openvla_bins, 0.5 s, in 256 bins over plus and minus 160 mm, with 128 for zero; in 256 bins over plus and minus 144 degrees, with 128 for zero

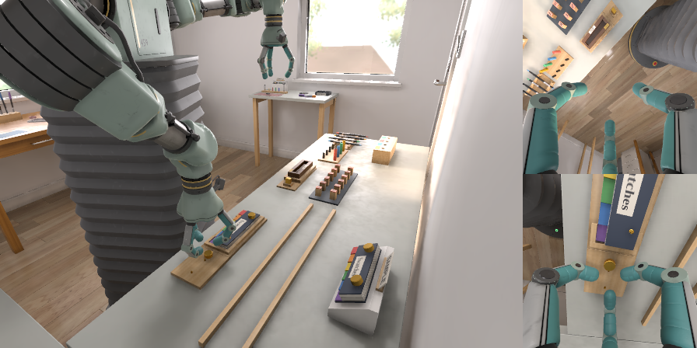R -126 163 634, 2 91 42, 64 31 -70, 34, tips 0 -25 132, 22 12 132, -22 13 133. L 46 -358 1001, 3 90 43, -71 32 -63, 75, tips 0 46 146, 39 -23 146, -39 -23 146. Base. Camera 460, -3 -90 -43

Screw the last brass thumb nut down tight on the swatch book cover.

128 139 134 128 125 127 50 128 129 128 127 128 128 130 127 128 128 128 128 128 128 128 134 128 128 128 128 128 128 128 128 128 128 128 128
